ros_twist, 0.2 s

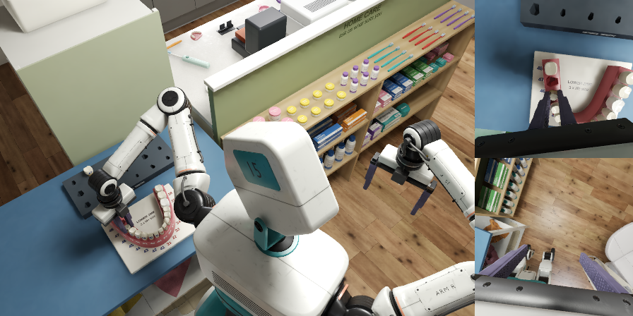R 412 -155 293, 0 0 -100, 0 -100 0, 128. L -45 504 74, 0 0 -100, 100 0 0, 18. Base. Camera -284 -199 1235, 47 40 -79, 61 -79 -4

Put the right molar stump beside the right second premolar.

right_twist: {linear: {x: 0.000, y: 0.000, z: 0.000}, angular: {x: 0.00, y: 0.00, z: 0.00}}
right_gripper: {position: 0.128}
left_twist: {linear: {x: 0.000, y: 0.000, z: -0.003}, angular: {x: 0.00, y: 0.00, z: 0.00}}
left_gripper: {position: 0.028}
cmd_vel: {linear: {x: 0.000, y: 0.000}, angular: {z: 0.00}}
